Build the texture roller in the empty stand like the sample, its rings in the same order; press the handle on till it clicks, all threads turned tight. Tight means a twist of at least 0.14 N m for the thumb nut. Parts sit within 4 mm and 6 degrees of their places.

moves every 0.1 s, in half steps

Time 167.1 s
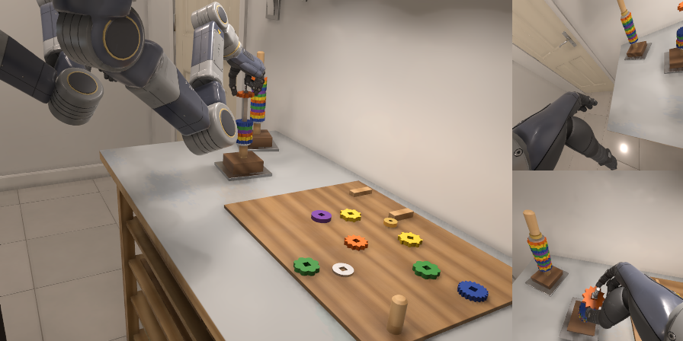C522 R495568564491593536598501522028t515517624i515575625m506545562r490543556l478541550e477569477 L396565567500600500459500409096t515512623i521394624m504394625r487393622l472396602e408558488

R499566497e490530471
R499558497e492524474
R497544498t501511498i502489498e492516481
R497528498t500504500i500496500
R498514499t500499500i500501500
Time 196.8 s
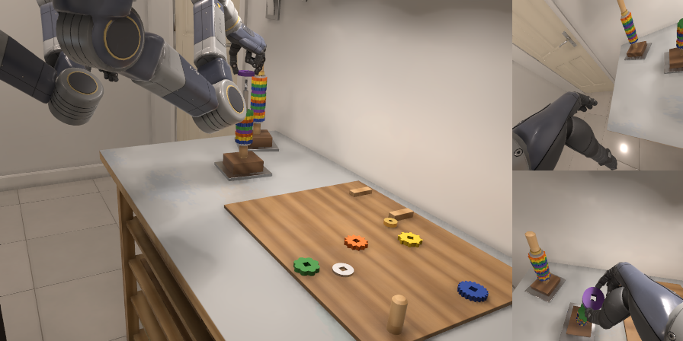C522 R495552564494593536598500517027t516517624i514572625m507545563r490542556l478541551e481558484 L396565567500600500459500409096t515512623i521394624m504394625r487393622l472396602e408558488

R499510497502492501500
R499520497502492501500
R499534497502496501500
R499544497
R498546499
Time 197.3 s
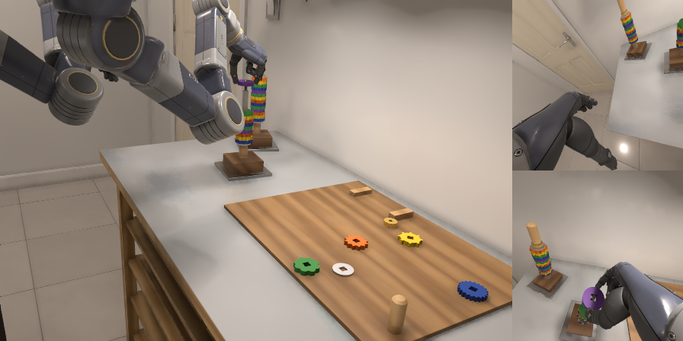C522 R495559564491593536598501522027t516517624i515572625m507545564r490542557l478541552e481564480 L396565567500600500459500409096t515512623i521394624m504394625r487393622l472396602e408558488

R498546499500500500500
R497550498
R497548498e496522479
R498540499
R499530497t500503500i500497500
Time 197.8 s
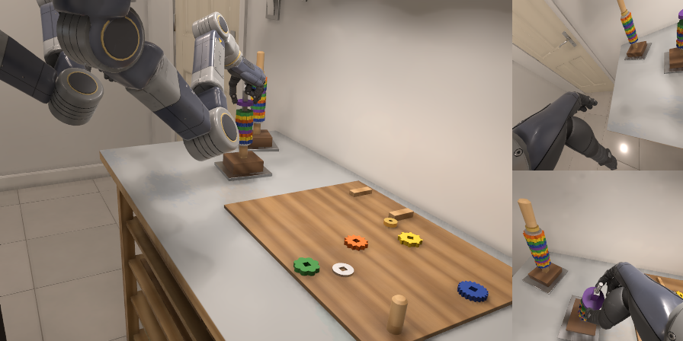C522 R495573564491593536598501522027t516517624i515572625m507545564r490542557l478541552e479571475 L396565567500600500459500409096t515512623i521394624m504394625r487393622l472396602e408558488

R498520499t500501500i500500501
R498510499t500498500i500501500
R497502498t500497500i500502500
Rt500496500i500504499
Rt500495500i500508500m500499502r500500502l500500502
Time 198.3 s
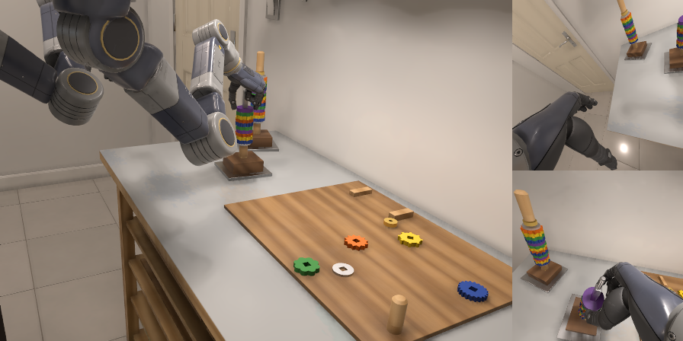C522 R495576563491593536598501522031t515513624i515575626m507545564r490542557l478541552e478572473 L396565567500600500459500409096t515512623i521394624m504394625r487393622l472396602e408558488

Rt500498500m500499505r500499504l501498503
Ri500504500m500500506r500500504l500499502
Rm500500506r500501503l501498503
Rm500500505r500500502l501498503
Rr500500502l501499503
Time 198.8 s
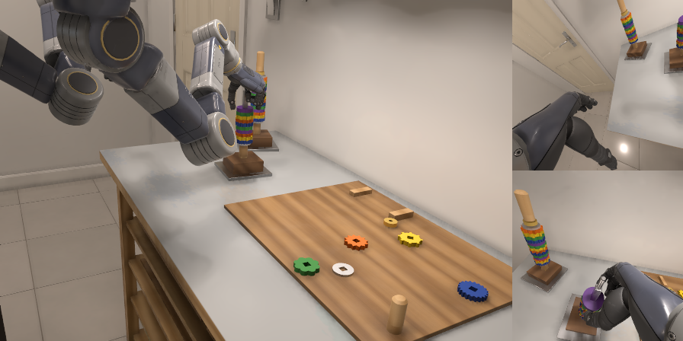C522 R495576563491593536598501522036t515511624i515581626m507544572r490542562l478539556e478572473 L396565567500600500459500409096t515512623i521394624m504394625r487393622l472396602e408558488

R500496488t499498500i500502500
R505494468r500500502l500500502
R514492445t500499500r500499501
R523490423500502500500r500499501l500500501
R535498411500506500500
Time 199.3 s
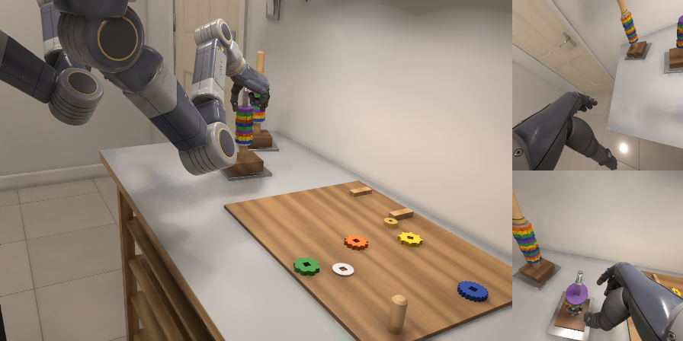C522 R499575552491593536598501521039t515510624i515583626m507544574r490541565l478538559e478577466 L396565567500600500459500409096t515512623i521394624m504394625r487393622l472396602e408558488

R546508411500510500500r500499501
R555514416498514499500e494524443
R560520419498516499500e492522446
R560522419500516500500e486522450
R560522419500516500500
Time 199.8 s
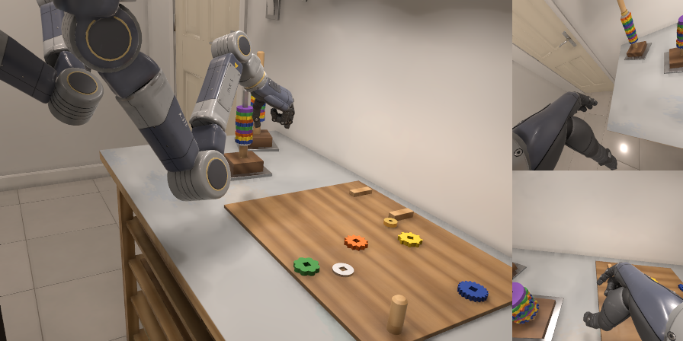C522 R514580529496593537600501508039t515510624i515583626m507544574r490541566l478538559e475584450 L396565567500600500459500409096t515512623i521394624m504394625r487393622l472396602e408558488

R561522422498518499500
R561522422498518499500
R562522420500516500500
R560522419500516500500
R559522421500518500500
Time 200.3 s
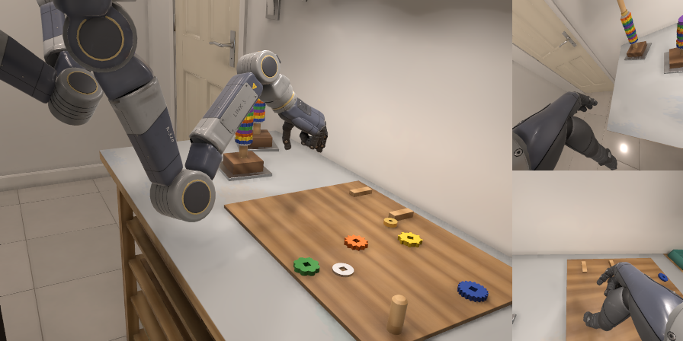C522 R531585509501593537600501494039t515510624i515583626m507544574r490541566l478538559e469589441 L396565567500600500459500409096t515512623i521394624m504394625r487393622l472396602e408558488

R561522422498518499500e492504474
R561522422498518499500
R562522420500518500500
R562522420500516500500
R559522421499516497500
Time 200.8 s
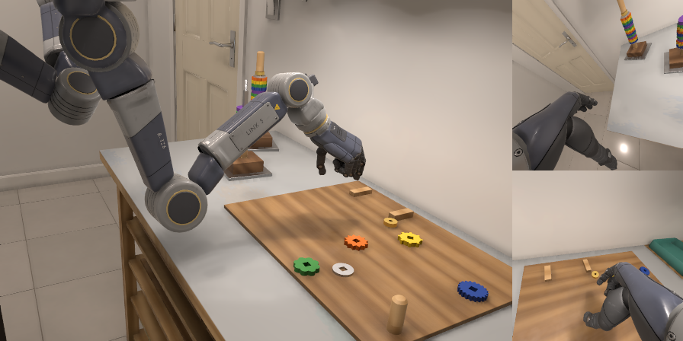C522 R550593484507593536597501476039t515510624i515583626m507544574r490541566l478538559e467590435 L396565567500600500459500409096t515512623i521394624m504394625r487393622l472396602e408557488

R559522421499518497500
R561522422500518500500
R561520422500518500500
R562520420498518499500e522490483
R562520420499516497500e525488482
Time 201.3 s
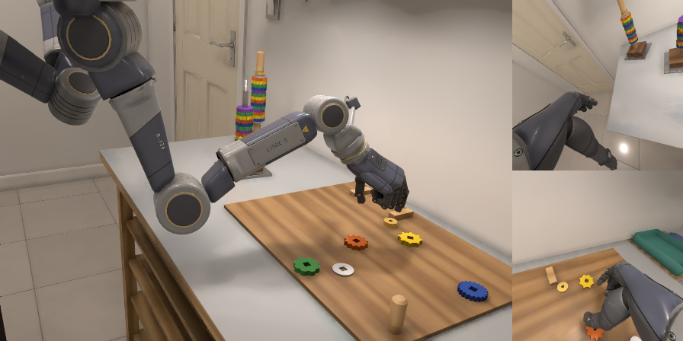C522 R566599465513593534592501462039t515510624i515583626m507544574r490541566l478538559e471588432 L396565567500600500459500409096t515512623i521394624m504394625r487393622l472396602e408558488

R560520419499516497500e525488485
R559522421500518500500e529484487
R560522424500518500500e533480487
R561520422499518497500
R558520423499516497500
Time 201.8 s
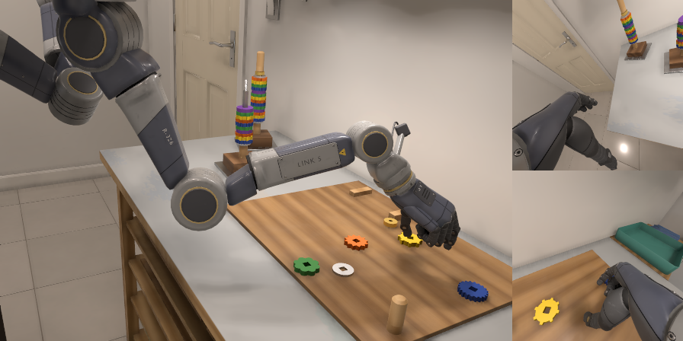C522 R586606440519593531584501446039t515510624i515583626m507544574r490541566l478538559e479583428 L396565567500600500459500409096t515512623i521394624m504394625r487393622l472396602e408558488

R554518430498516499500
R546516439498514499500
R537512450500512500500
R528508461500508500500
R518504474498506499500
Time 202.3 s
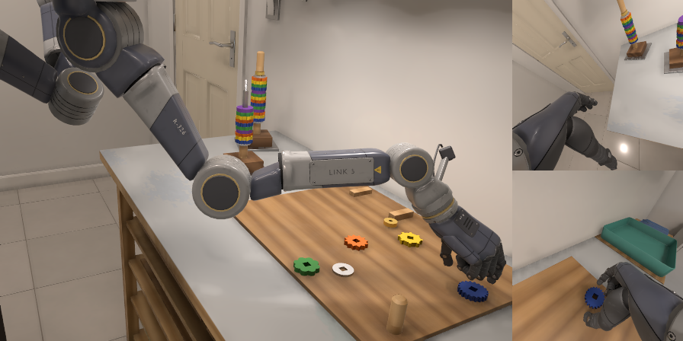C522 R599611424522593528577501437039t515510624i515583626m507544574r490541566l478538559e488576425 L396565567500600500459500409096t515512623i521394624m504394625r487393622l472396602e408558488

R510502483
R505500491499502497500
hold
hold
hold
hold
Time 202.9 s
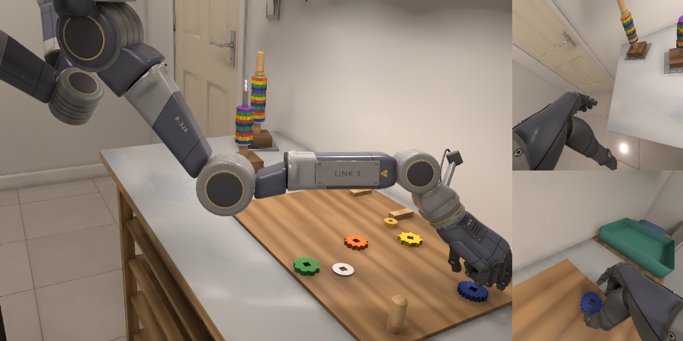C522 R601612422524593527576500435039t515510624i515583626m507544574r490541566l478538559e490575425 L396565567500600500459500409096t515512623i521394624m504394625r487393622l472396602e408558488

hold
R497510498502500501500
R495522497t500501500
R495526497i500499500
R496524500t500504500i500496500
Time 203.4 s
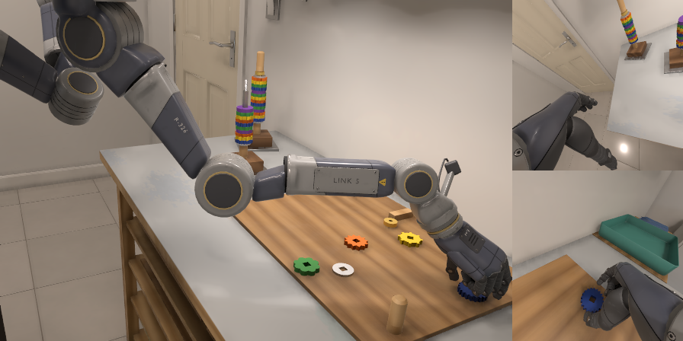C522 R600617422523593528576501435038t515511624i515583626m507544574r490541566l478538559e489575425 L396565567500600500459500409096t515512623i521394624m504394625r487393622l472396602e408558488

R497516501t500505500
R498508499i500496500
R498502499t499504500i500496500
Rt500502500i501496500
Rt500507500i501491499m500500498r500500498l501501499
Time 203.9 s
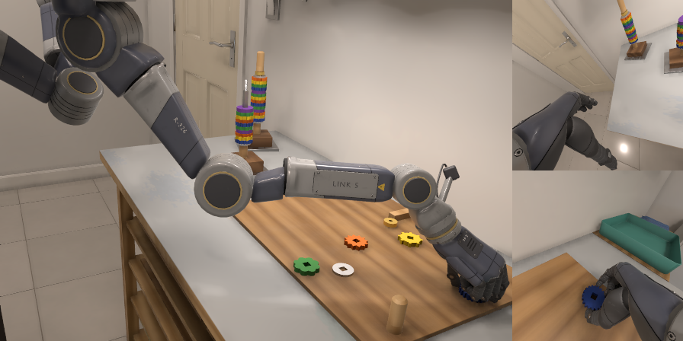C522 R600619422523593528576500435030t515516624i515578626m507544574r490541566l478538559e489575425 L396565567500600500459500409096t515512623i521394624m504394625r487393622l472396602e408558488

Rt500513498i501485497m500500497r500500497l501501497
Rt501515498i501486498m500500497r500500497
R498498499t501516498i501486498m500500497r500500497l501500497
R498480499m500500497r500500497
R496456502m500500497l500500498
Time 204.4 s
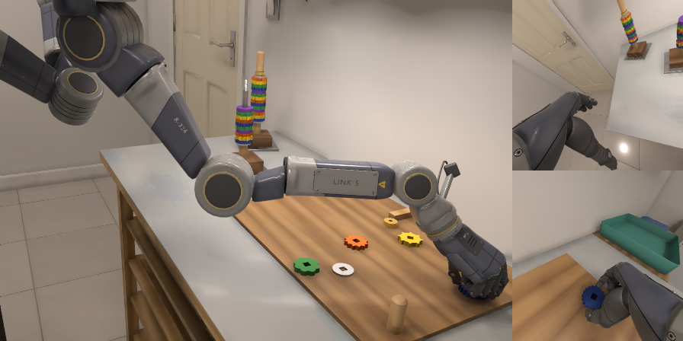C522 R600617422523593528576501435027t515517625i515575625m507544569r490541561l479539555e489575425 L396565567500600500459500409096t515512623i521394624m504394625r487393622l472396602e408558488

R486430515500496500500m500500497r500501497l500500498e499500495
R474418531500492500500e493504496
R459428550500486500500t500515497m500500497r500501497l500501498
R447444569500482500500
R441456579500480500500
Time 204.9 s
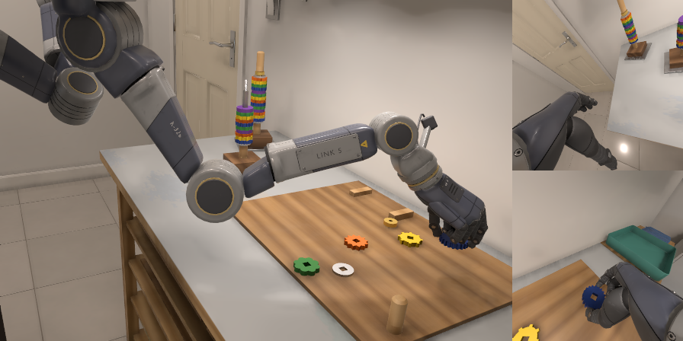C522 R590598435520593530583500444027t515518624i515575626m507544564r490542557l478540552e485578426 L396565567500600500459500409096t515512623i521394624m504394625r487393622l472396602e408557488

R438462580500480500500i502485497m500501498r500501499l500501499
R438464580501480503500
R438464580501478503500
R439464582500478500500e486510508
R439464582500480500500
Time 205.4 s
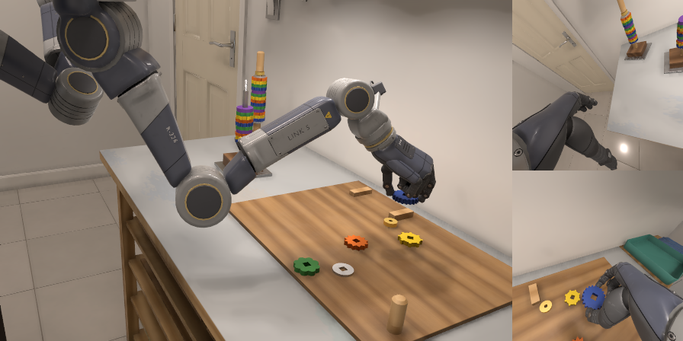C522 R575589456515593533591500459028t515517624i515575625m507545563r490542557l478541551e479583430 L396565567500600500459500409096t515512623i521394624m504394625r487393622l472396602e408558488

R438464580502480501500
R438464580502478501500
R438464580500478500500
R440464581500480500500
R440464581502480501500
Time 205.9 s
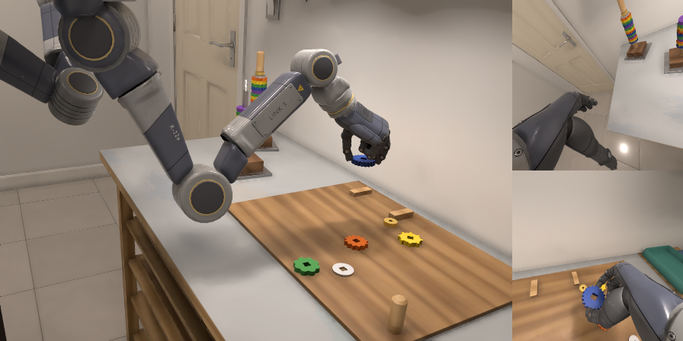C522 R559580478508593535597500478028t515517624i515575625m507545563r490542557l478541551e478584435 L396565567500600500459500409096t515512623i521394624m504394625r487393622l472396602e408558488

R439462578502478501500e518490517
R439462578500480500500e521486520
R438464580500480500500e521484527
R440464581500480500500
R439464578500480500500
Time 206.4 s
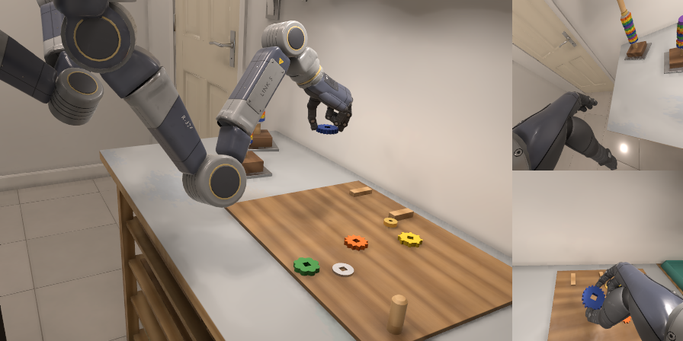C522 R540569503500593536600500499028t515517624i515575625m507545563r490542557l478541551e483581441 L396565567500600500459500409096t515512623i521394624m504394625r487393622l472396602e408558488

R438462580502478501500
R438462580502478501500
R439464578500480500500
R439464578500480500500e521468547
R438464580500480500500e518464548
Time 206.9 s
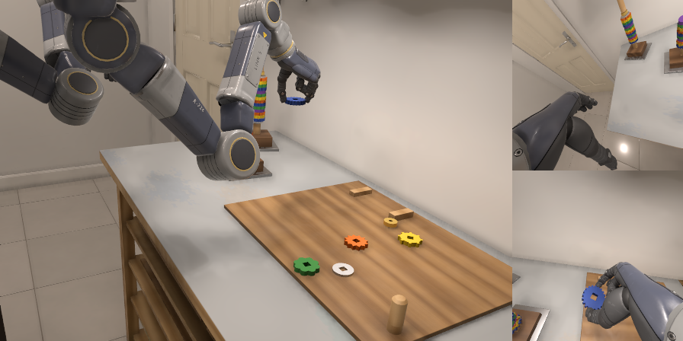C522 R523559526493593535598500519028t515517624i515575625m507545563r490542557l478541551e489574454 L396565567500600500459500409096t515512623i521394624m504394625r487393622l472396602e408558488

R438464580500480500500e512464554
R438466580502480501500e507466555
R438470580502480501500
R437476581500480500500
R438484580500480500500
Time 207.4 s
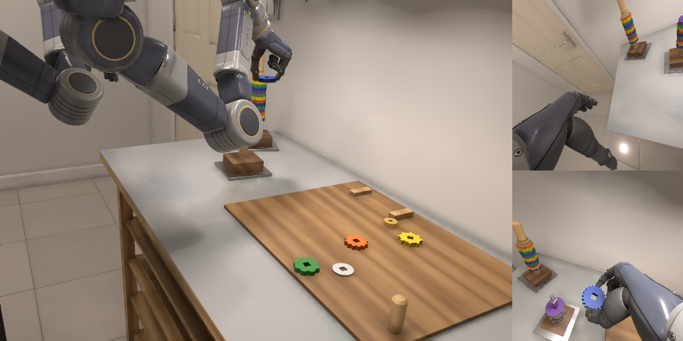C522 R507552549486594532593501537028t515517624i515575625m507545563r490542557l478541551e490564469 L396565567500600500459500409096t515512623i521394624m504394625r487393622l472396602e408558488

R443492571503482499500
R452496560503486499500
R463500546500488500500
R472502535500490500500
R482502522
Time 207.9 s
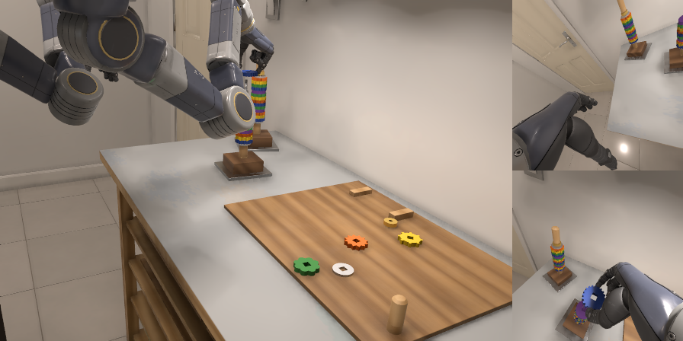C522 R496552563482593531588501548028t515517624i515575625m507545563r490542557l478541551e486560479 L396565567500600500459500409096t515512623i521394624m504394625r487393622l472396602e408558488

R488500512503498499500
R493500503e503496499
hold
R498498499500500500500
hold
hold
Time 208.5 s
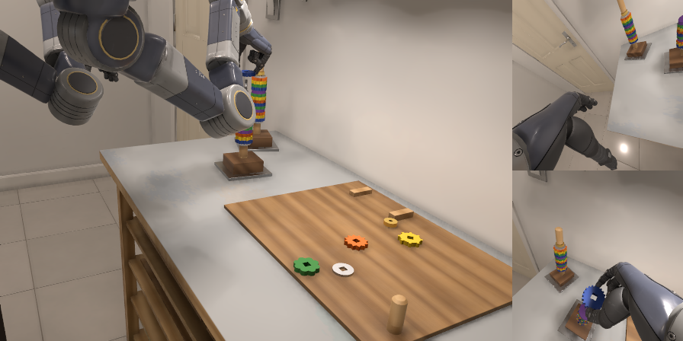C522 R495552564482593531587501549028t515517624i515575625m507545563r490542557l478541551e486559479 L396565567500600500459500409096t515512623i521394624m504394625r487393622l472396602e408558488

hold
R499512495502502501500t502515497i501486497r500501499l500501499
R498528492502504504500
R497542493
R498548496500502500500
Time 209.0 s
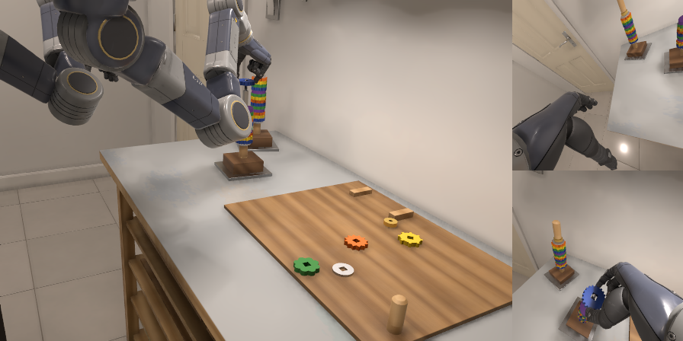C522 R495558563481593532588502547028t516517624i515575625m507545563r490543556l478542550e485564476 L396565567500600500459500409096t515512623i521394624m504394625r487393622l472396602e408558488

R498550499
R498548499
R497544498
R497538498t500511499i501489499
R498528499t500504500i500496500
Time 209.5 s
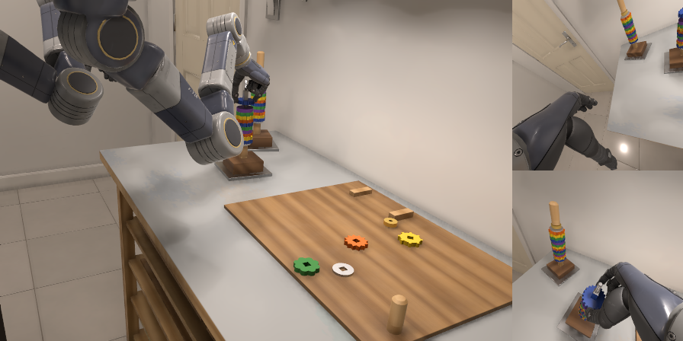C522 R495572563481593532588502547028t516517624i514576625m507545563r490543556l478542550e481571471 L396565567500600500459500409096t515512623i521394624m504394625r487393622l472396602e408558488

R498518499t500499500i500501500
Rt500498500i500502500
Rt500497500i500503500
Rt500496500i500504500
Rm500499505r500498504l501498503
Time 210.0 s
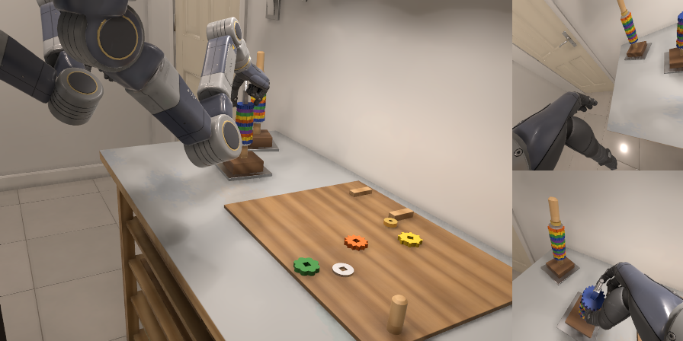C522 R495574563481593532588502547035t516513624i514580626m507545563r490543556l478542551e480572470 L396565567500600500459500409096t515512623i521394624m504394625r487393622l472396602e408558488

Ri501502500m500499506l500499503
Rm500500506r500498507l501498506
Rm500500506r500500504l500499503
Rm500499505r500500504l501498503
R499498495t500498500i500502500l501499503
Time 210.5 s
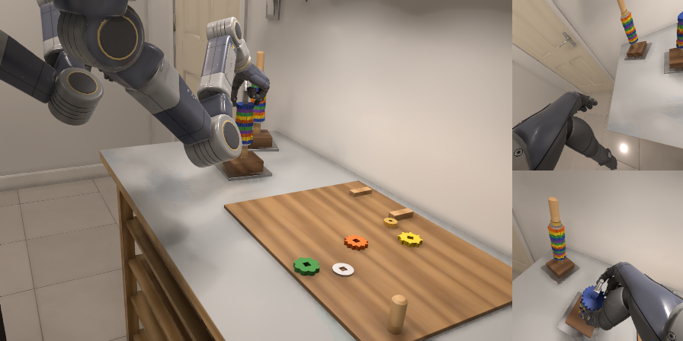C522 R495574563481593532588502547036t516512624i515582626m507543573r490541564l479539557e480572470 L396565567500600500459500409096t515512623i521394624m504394625r487393622l472396602e408558488

R508496479r500500502
R519494460m499500501r500500502e511510474
R529492436r500499501e511516458
R536494417l500500501e504526446
R533508406e491534437
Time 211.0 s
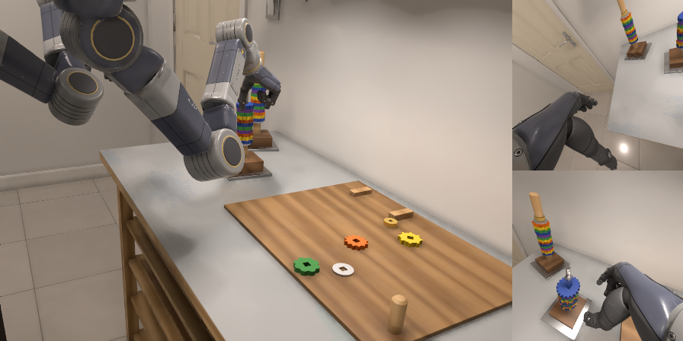C522 R502573550481593533588501547038t516510624i515583626m506543574r490540566l479539559e482576461 L396565567500600500459500409096t515512623i521394624m504394625r487393622l472396602e408558488

R526520402
R522528401500502500500
R522532401
R522534401498502499500
R521534403
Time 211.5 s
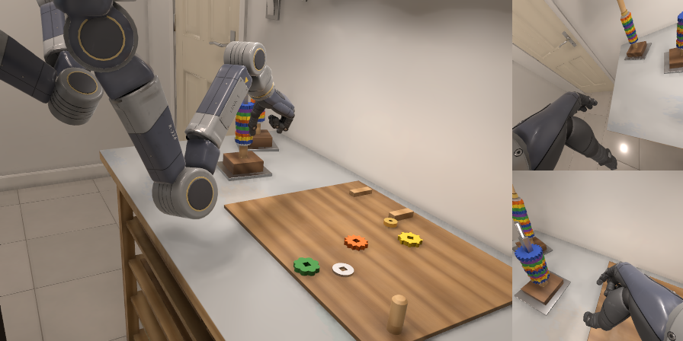C522 R510582520482593533589501545038t516510624i515583626m506543574r490540566l479539560e470588442 L396565567500600500459500409096t515512623i521394624m504394625r487393622l472396602e408558488

R521534403
R519532402
R519534402498502499500
R521534403
R521534403
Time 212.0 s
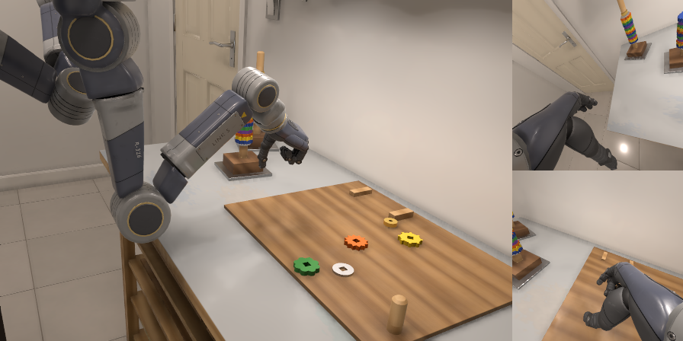C522 R516592492483593533590501544038t516510624i515583626m506543574r490540566l479539560e452594434 L396565567500600500459500409096t515512623i521394624m504394625r487393622l472396602e408558488

R522534401
R522534401498502499500
R520534400
R519532402
R521532403
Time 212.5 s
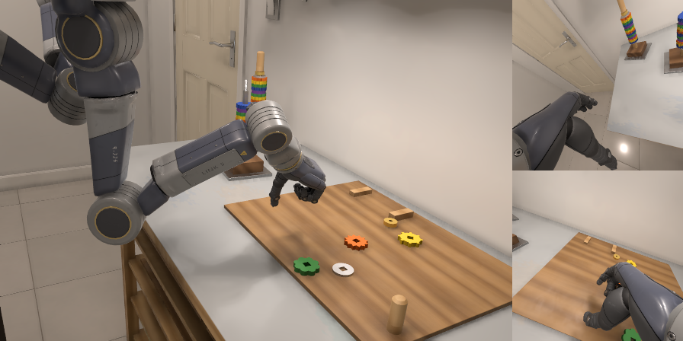C522 R522601465483593533590501544038t516510624i515583626m506543574r490540566l479539560e443595433 L396565567500600500459500409096t515512623i521394624m504394625r487393622l472396602e408558488

R521534403498502499500
R520532405
R517528417
R514524429
R511518443
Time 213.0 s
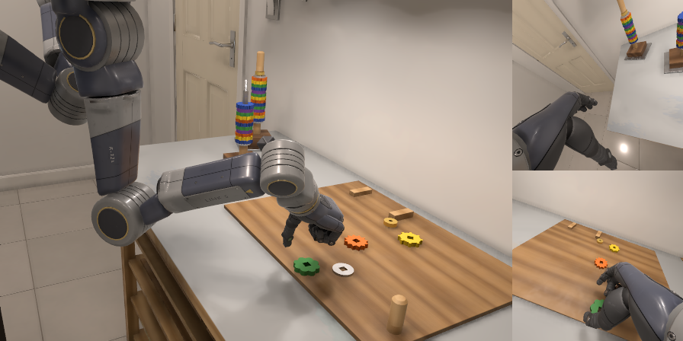C522 R527610442484593533590501543038t516510624i515583626m506543574r490540566l479539560e446594432 L396565567500600500459500409096t515512623i521394624m504394625r487393622l472396602e408558488

R507512457
R505508473499502497500
R503504483
hold
hold
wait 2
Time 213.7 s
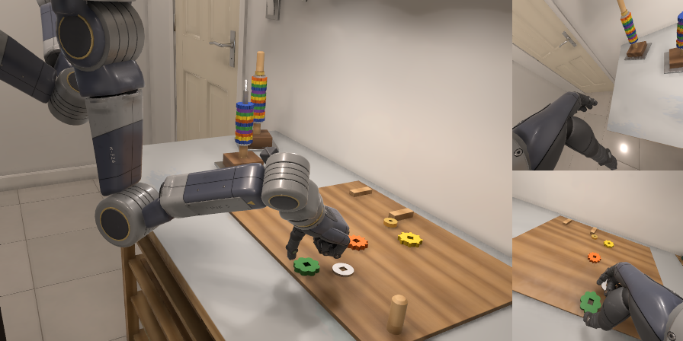C522 R529612436485593533591500542038t516510624i515583626m506543574r490540566l479539560e448594431 L396565567500600500459500409096t515512623i521394624m504394625r487393622l472396602e408558488

hold
R497512501
R497526501t500501500i500499500
R496530500
R498526499499500502500t500504500i500496500
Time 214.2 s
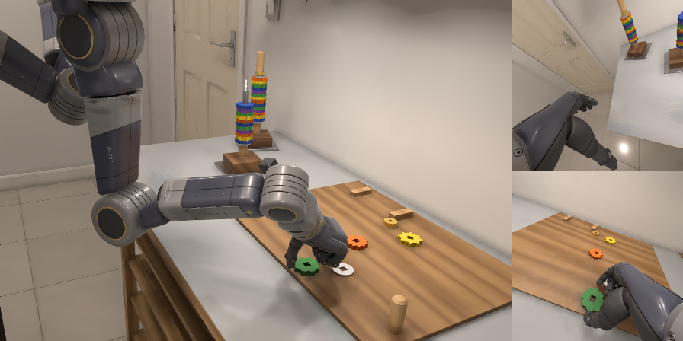C522 R528617437485593532591500542037t516511624i515582626m506543574r490540566l479539560e447594432 L396565567500600500459500409096t515512623i521394624m504394625r487393622l472396602e408558488

R498518499t500505500i500495500
R498510499i500495500
Rt500504500
Rt500502500i500496500
Rt500507499i500491499m501500498r500500498l500501498
